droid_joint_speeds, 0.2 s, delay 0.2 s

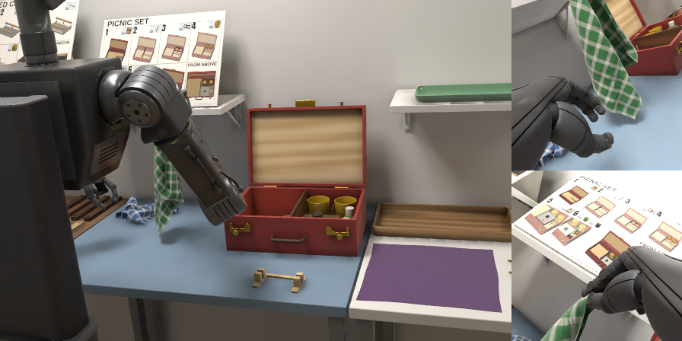R joints 24 16 -30 134 12 -68 33, 493 -9 1177, 49 45 -75, 76 20 62, 0, tips 13 33 105, 20 38 104, 6 40 107, -8 36 47, -18 35 43. L joints 1 62 -38 127 37 -24 29, 387 139 950, 11 -41 -90, -82 47 -32, 23, tips 13 -23 104, 20 -59 105, 5 -58 105, -8 -34 55, -18 -33 49. Torso joints 840. Base. Camera -898 -758 1468, 90 32 -29, 30 -95 -8

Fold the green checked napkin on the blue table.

[0.00, 0.00, 0.00, 0.00, 0.00, 0.00, 0.00, 1.00, 0.000, 0.000, 0.000, 0.000, 0.000, 0.000, 0.000, 0.000, 0.000, 0.000, 0.000, 0.000, 0.000, 0.000, 0.000, -0.26, -0.41, 0.28, 0.11, -0.27, -0.32, 0.51, 0.64, 0.000, 0.000, 0.000, 0.000, 0.000, 0.000, 0.000, 0.000, 0.000, 0.000, 0.000, 0.000, 0.000, 0.000, 0.000, 0.000, 0.000, 0.000, 0.00]
